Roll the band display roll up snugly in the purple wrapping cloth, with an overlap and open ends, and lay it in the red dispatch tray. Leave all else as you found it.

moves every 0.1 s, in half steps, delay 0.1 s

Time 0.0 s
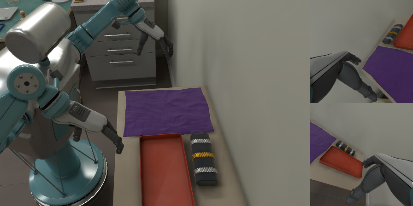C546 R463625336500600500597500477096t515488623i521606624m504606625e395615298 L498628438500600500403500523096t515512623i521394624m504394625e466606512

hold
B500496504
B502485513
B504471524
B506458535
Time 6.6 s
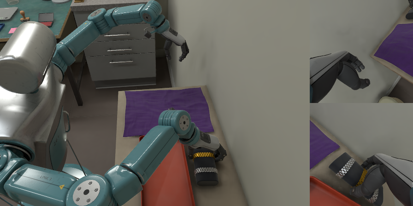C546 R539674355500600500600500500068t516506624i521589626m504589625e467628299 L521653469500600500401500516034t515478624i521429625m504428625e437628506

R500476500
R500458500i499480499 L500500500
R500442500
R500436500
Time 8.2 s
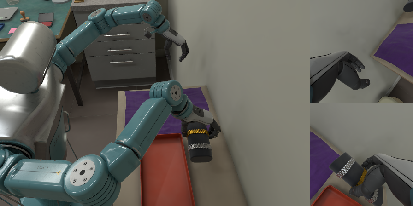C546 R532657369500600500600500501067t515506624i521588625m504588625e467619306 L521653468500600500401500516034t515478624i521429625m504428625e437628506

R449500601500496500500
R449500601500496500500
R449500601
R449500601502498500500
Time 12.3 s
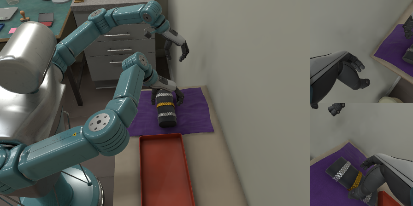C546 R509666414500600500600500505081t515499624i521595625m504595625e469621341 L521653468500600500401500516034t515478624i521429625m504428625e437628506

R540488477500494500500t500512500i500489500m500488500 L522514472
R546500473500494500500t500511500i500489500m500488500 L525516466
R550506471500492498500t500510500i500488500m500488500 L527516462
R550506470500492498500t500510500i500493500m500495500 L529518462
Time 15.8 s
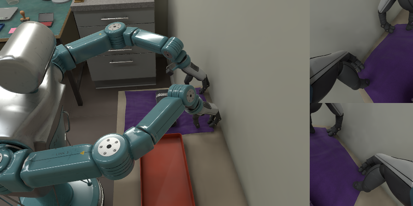C546 R545677392501600500597499525033t515523624i521571625m504571625e473633331 L542677440501600500401501516034t515478624i521429625m504428625e457634485

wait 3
R500504500t500502500i500498500m500497500 Lt500498500i500503500m500502500
Rt500504500i500496500m500495500 L498504500t500495500i500505500m500504500
R498502500t500504500i500496500m500495500 Li500505500
R496502500t500505500i500496500m500495500 L496504500t500496500i500505500m500504500
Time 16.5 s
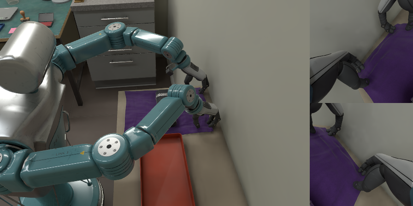C546 R545677392501600500597499525028t515525624i521568625m504568625e473633331 L542677440501600500401501516029t515475624i521432625m504431625e457634486

R494502500t500504500i500496500m500495500 L494504502t500497500i500505500m500504500
R494502500t500504500i500496500m500495500 L492504501t500497500i500506500m500504500
R494502500t500504500i500495500m500495500 L492504499t500497500i500506499m500504500
R494502500t500504500i500495500m500495500 L494504500t500496500i500506499m500504500
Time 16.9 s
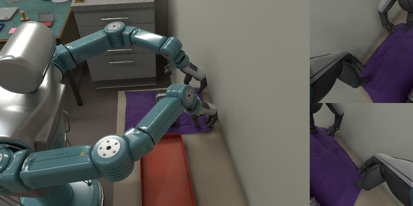C546 R543677392501600500597499525018t515529624i521564625m504562625e473633329 L541677440501600500401501516020t515471624i521437626m504436625e457634486

R494502500t501504500i500495500m500495500 L494504500i500505500m500504500
R494502500t501504500i500495500m500495500 L494504502t500497500m500504500
R494502500t500504500i500495500m500495500 L494502500t500497500i500504500m500504500
R496502500t500504500i500495500m500495500 L494504500t500496500i500505500m500504500
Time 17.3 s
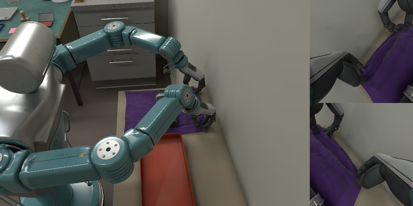C546 R542677392501600500597499525007t515534624i521558626m504556625e473633328 L539677440501600500401501516011t515468624i521443625m504441625e456634487

R496502500t500504500i500495500m500495500 L494504502t500496500i500505500m500504500
R494502502t500504500i500494500m500495500 L494504502t500496500i500505500m500504500
Rt500505500i500494499m500494500 Lt500496500i500506499m500505500
R498502500t500505500i500494498 L498502500t500496500i500506498m500505500
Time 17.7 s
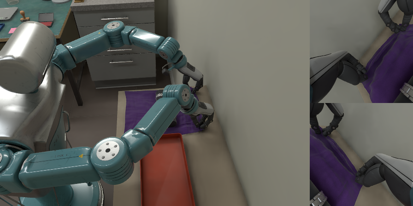C546 R541677392501600500597499526000t515538624i521552626m504550626e473632327 L538677440501600500401501516001t515463624i521448626m504446625e456634488

R500498498t500506500 L498498500t500496500m500505500
R498490498t500507499 L496488500t500495500m500505500
R494476500t500507499 L494476500t500494500m500504500
R488462499t501505498i499499500m500498499 L490462499t500493500
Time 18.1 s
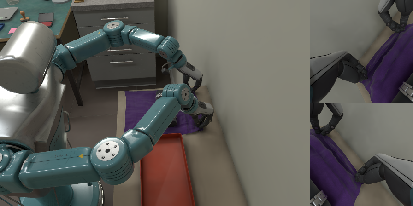C546 R540675392501600500597499525000t515541625i522550625m504548626e473632327 L537675440501600500401501516000t514461625i522451625m504451626e455634488

R486456499t501508497i499497499m500497498 L486458499t501492499
R488464499i499496498 L488462499t501494497i499500500m500503498
R490476501 L492474499t501489497i499504499m500505498
R496488502t500503499i500499499m500503499 L496488500t501490497
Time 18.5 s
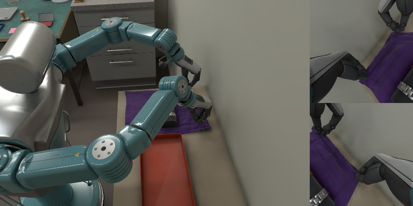C546 R538667392501600500597499525000t515542625i521551625m504547626e472628326 L535667440501600500401501516000t514459625i521450625m504451626e454630489

R498496500i500498500
Rt501505498i500497499m500501499
hold
Rt501504499i499497499
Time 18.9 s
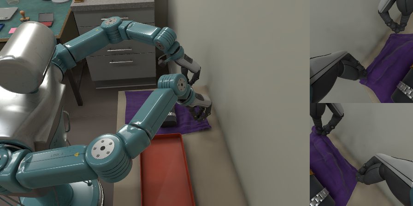C546 R537666392501600500597499525000t515542624i522551626m504550625e472627326 L535666440501600500401501516000t514458625i521450626m504452626e454630489

Rt501505499i499496499
Ri499496499
R502500500t501498500i500503500m500506501 L502506500
R504500500t500485500i501516501m500518502 L506514500
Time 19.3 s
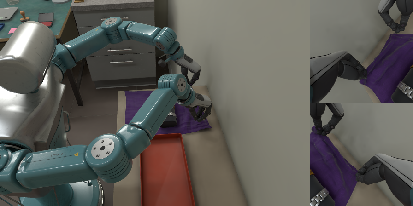C546 R537666392501600500597499525000t515542625i521552626m504550625e472627326 L535666440501600500401501516000t514458625i521450626m504452626e454630489

R504502500t501479500i500523500m500523502 L510524501
R506502500t500478500i500521499m500515499 L512532501
R508502501m500511499 L512536501e504510496
R508500501 L510532501
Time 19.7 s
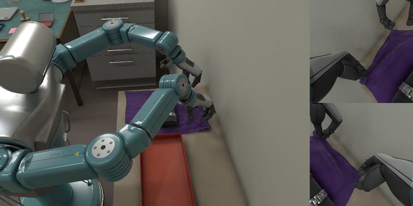C546 R538666392501600500597499525036t515521625i521574626m504571626e472627326 L537672440501600500401501516000t514458625i521450626m504452626e455632489

R508500501m500504500 L506522500
R508500501 L502514500
R508502501
R508502501
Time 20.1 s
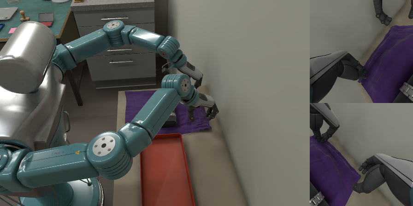C546 R540666392500600500597500525044t515517625i521577625m504576626e472627328 L538676440501600500401501516000t514458625i521450626m504452626e456634488

R508500501 L500500500
R508500501
R508500501
R508502501
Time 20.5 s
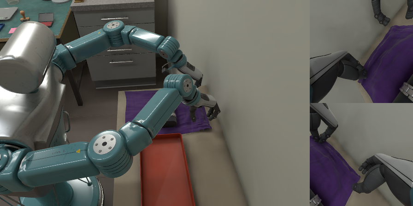C546 R542667392500600500597500525044t515517625i521577625m504576626e472628329 L538676440501600500401501516000t514458625i521450626m504452626e456634488

R508500501
R506500500
R504500500
R504502500
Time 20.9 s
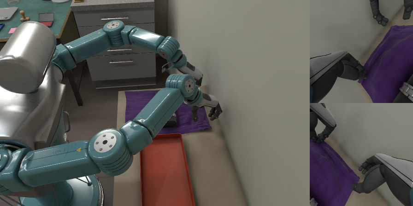C546 R543667392500600500597499526044t515517625i521577625m504576626e472628331 L538676440501600500401501516000t514458625i521450626m504452626e456634488

hold
hold
hold
R498508500
R496518502
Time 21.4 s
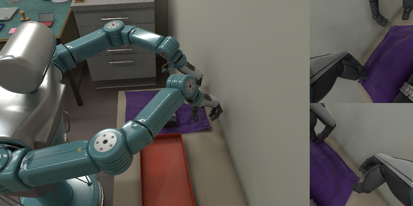C546 R544667393501600500597499525044t515517625i521577625m504576626e472628331 L538676440501600500401501516000t514458625i521450626m504452626e456634488

R494530504
R492538505
R494536506
R496528504
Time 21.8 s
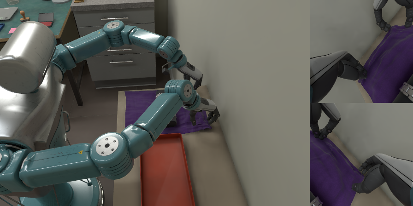C546 R542674393501600500597499525044t515517625i521577625m504576626e473631330 L538676440501600500401501516000t514458625i521450626m504452626e456634488

R498520500
R500512500
hold
Rt500501500
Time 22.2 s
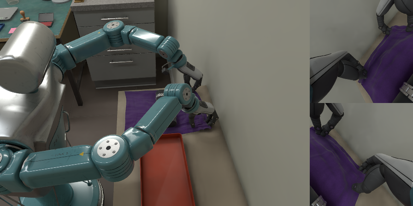C546 R542677394501600500597499525045t515517625i521577625m504576626e473633329 L538676440501600500401501516000t514458625i521450626m504452626e456634488

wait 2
Rt501501499
R500504500t500504500i500498500m500497500
R498504500t500505500i500495500m500495500
R496502500m500495500
R496502500t500505500i500495500m500495500
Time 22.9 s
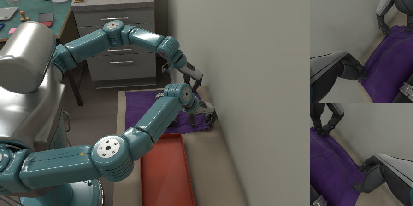C546 R541677394500600500597499525039t515519625i521573625m504573625e473633329 L538676440501600500401501516000t514458625i521450626m504452626e456634488

R496502500t501505500i500496500m500495500
R496502500t501505500i500496500m500495500
R494502500t501505500i500496500m500495500
R494502500t500505500i500496500m500495500
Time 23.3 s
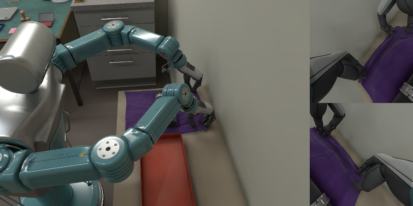C546 R540677394500600500597500526028t515524625i521568625m504567625e473632328 L538676440501600500401501516000t514458625i521450626m504452626e456634488

R494502500t500505500i500496500m500495500
R494502500t500505500i500496500m500495500
R494502500t501505500i500495500m500495500
R494502500t501505500i500495500m500495500
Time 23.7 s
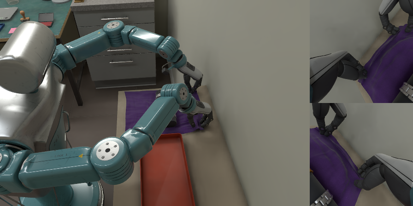C546 R539677393501600500597499526017t514530625i521563625m504561625e473632327 L538676440501600500401501516000t514458625i521450626m504452626e456634488

R494502500t501505500i500495500m500494500
R494502500t500505500i500495500m500494500
R496502500t500505500i500495500m500494500
R496502500t500505500i500495500m500494500
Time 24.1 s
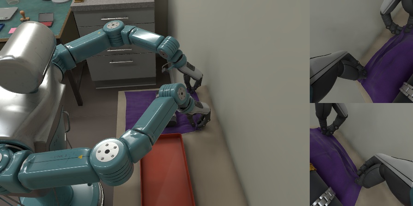C546 R538677393501600500597499525005t515535625i521557626m504554626e473632326 L538676440501600500401501516000t514458625i521450626m504452626e456634488

R494502500t500506500i500494500m500494500
R494504500t501506499i500494499m500495499
R496504500t501508499i499493498
Rt501506499i499496499
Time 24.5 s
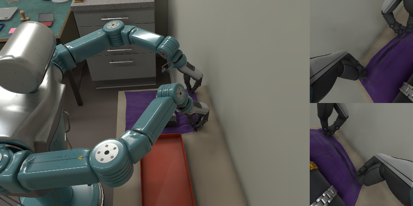C546 R537677393501600500597499525000t514537625i522553626m504550626e473632325 L538676440501600500401501516000t514458625i521450626m504452626e456634488

R498502500t501509497i499495498m501496498 L500498500
R496494500t501510497i499494498m501495498 L496490500
R494482502 L492480499
R490468501 L488468499
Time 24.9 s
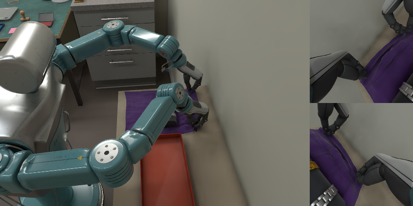C546 R536676393500600500597500525000t514539625i521552626m504550627e473631325 L537675440501600500401501516000t514458625i521450626m504452626e455633488

R490460499 L486464499
R492464499 L488470499
R494474500 L490480499
hold
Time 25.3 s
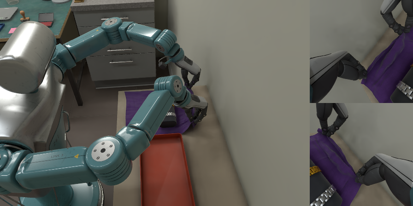C546 R534668393501600500597499525000t514538625i521552626m504550627e472628324 L535668439501600500401501516000t514458625i521450626m504452626e454631489

R498496500
R500500500
hold
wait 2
R494492500500500494500 L490490501498500496500
